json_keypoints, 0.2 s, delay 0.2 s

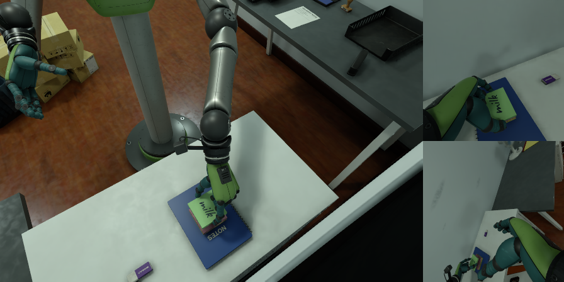R 535 -184 289, 68 70 -21, 60 -70 -40, 96, tips 15 -12 123, 21 106 124, 4 106 125, -13 107 122, -28 104 102. L 814 131 69, 14 -37 -92, -95 -33 -1, 48, tips 15 -4 125, 15 -89 125, 6 -45 63, -10 -43 56, -22 -42 51. Camera 1031 86 714, -54 14 -83, 23 97 1
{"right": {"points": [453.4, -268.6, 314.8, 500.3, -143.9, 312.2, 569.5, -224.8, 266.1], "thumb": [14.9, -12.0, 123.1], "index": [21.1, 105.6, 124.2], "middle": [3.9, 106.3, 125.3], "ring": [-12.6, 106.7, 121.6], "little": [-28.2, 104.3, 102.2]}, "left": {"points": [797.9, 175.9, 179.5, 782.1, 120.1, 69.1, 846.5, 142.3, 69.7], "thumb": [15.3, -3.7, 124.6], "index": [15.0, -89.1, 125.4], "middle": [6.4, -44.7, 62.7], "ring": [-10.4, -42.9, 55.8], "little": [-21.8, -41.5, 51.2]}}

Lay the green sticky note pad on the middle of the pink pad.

{"right": {"points": [453.4, -268.7, 314.7, 500.2, -144.0, 312.1, 569.4, -224.8, 266.0]}, "left": {"points": [800.4, 176.1, 169.0, 792.6, 122.7, 58.5, 842.5, 140.8, 59.0], "thumb": [16.0, -23.0, 123.4], "index": [16.1, -71.0, 124.6], "middle": [6.4, -44.7, 62.6], "ring": [-10.2, -42.4, 55.9], "little": [-21.1, -40.6, 51.8]}}
